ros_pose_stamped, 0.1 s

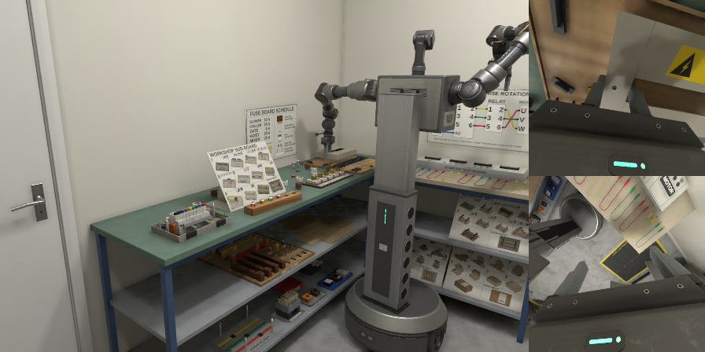R 419 -258 531, 0 0 -100, 90 -44 0, 110. L 269 726 68, -1 0 -100, 99 11 -1, 39. Base. Camera -1948 -987 635, 66 71 -25, 73 -69 -1
right_pose: {position: {x: 0.4187, y: -0.2578, z: 0.5314}, orientation: {x: -0.847, y: -0.531, z: 0.002, w: 0.001}}
right_gripper: {position: 0.1100}
left_pose: {position: {x: 0.2692, y: 0.7255, z: 0.0677}, orientation: {x: -0.667, y: -0.745, z: 0.003, w: 0.001}}
left_gripper: {position: 0.0395}
base: {forward: 0.0000, left: 0.0000, turn_left: 0.000}

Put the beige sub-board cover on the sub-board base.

right_pose: {position: {x: 0.4179, y: -0.2590, z: 0.5314}, orientation: {x: -0.847, y: -0.531, z: 0.001, w: 0.001}}
left_pose: {position: {x: 0.2570, y: 0.6836, z: 0.0765}, orientation: {x: -0.667, y: -0.745, z: 0.001, w: -0.002}}
left_gripper: {position: 0.0000}
base: {forward: -0.0001, left: 0.0000, turn_left: 0.000}
